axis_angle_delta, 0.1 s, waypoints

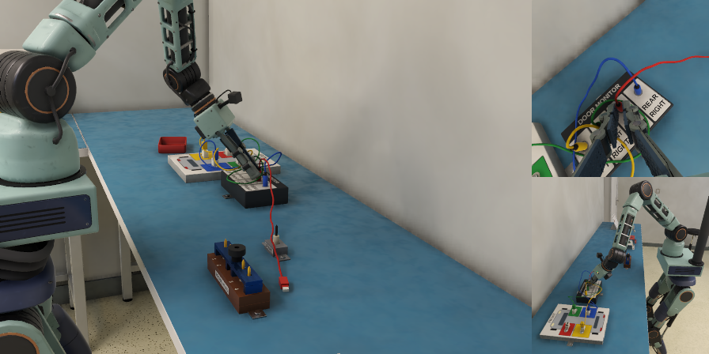R 538 207 70, 50 -35 -79, -61 -79 -3, 10. Base. Camera -88 -997 479, 46 84 -30, 88 -48 2

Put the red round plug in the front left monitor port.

position: 0.0 0.0 0.2; rotation: -0.97 0.17 -0.17 0.4; gripper: 2.8
base: 0.0 0.0 0.0
